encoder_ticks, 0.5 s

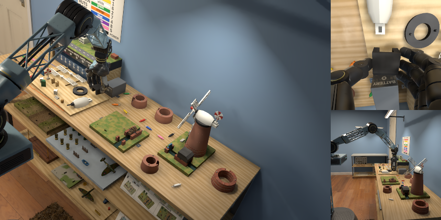R joints -7 59 18 75 -18 48 -51, 834 254 87, 0 4 -100, 18 98 3, 51, tips 0 -38 176, 30 36 178, 0 36 178, -30 36 178. Torso joints 578. Base. Camera -250 -865 1106, 70 41 -58, 60 -78 18
1971,2716,2257,2906,1839,2597,1467,51,0,-38,176,30,36,178,0,36,178,-30,36,178,578,0,0,2048

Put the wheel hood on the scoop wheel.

2056,2639,2270,3010,1837,2574,1397,36,0,-25,173,30,29,177,0,29,177,-30,30,177,578,0,0,2048
